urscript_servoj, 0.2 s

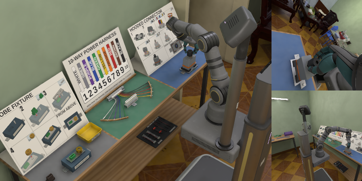R joints 16 25 -6 81 -28 95 126, 402 -230 117, 1 0 -100, -82 -58 0, 31, tips 14 17 105, 18 60 105, 3 61 105. Torso joints 416. Base. Camera -548 1381 1372, 50 -58 -64, -77 -63 -2
servoj([0.2778, 0.4395, -0.1122, 1.4167, -0.4848, 1.6521, 2.1917])
rq_move(158)
set_thumb([0.014, 0.017, 0.105])
set_index([0.018, 0.060, 0.105])
set_middle([0.003, 0.061, 0.105])
set_torso([0.416])
set_base([0.000, 0.000, 0.0000])

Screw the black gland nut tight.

servoj([0.2697, 0.2274, -0.0690, 1.7073, -0.6470, 1.3243, 1.8564])
rq_move(139)
set_thumb([0.014, 0.013, 0.105])
set_index([0.018, 0.064, 0.105])
set_middle([0.003, 0.064, 0.105])
